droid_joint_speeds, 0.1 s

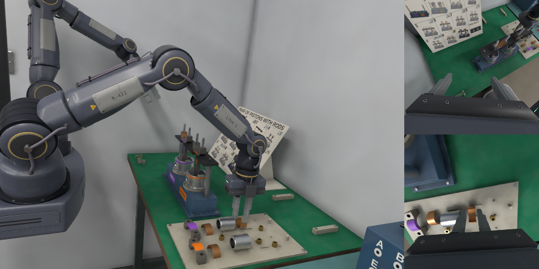R joints -4 62 -16 66 -7 52 97, 608 -234 39, 0 0 -100, 99 -12 0, 25. L joints 9 0 -7 110 13 43 -63, 451 285 298, 47 -33 -82, -57 -82 0, 92. Torso joints 551. Base. Camera 152 -910 484, 39 88 -25, 92 -38 10

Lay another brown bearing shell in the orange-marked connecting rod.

[0.03, 0.10, 0.00, -0.02, 0.01, -0.09, 0.00, 0.78, 0.00, 0.00, 0.00, 0.00, 0.00, 0.00, 0.00, 0.17, 0.000, 0.000, 0.000, 0.00]
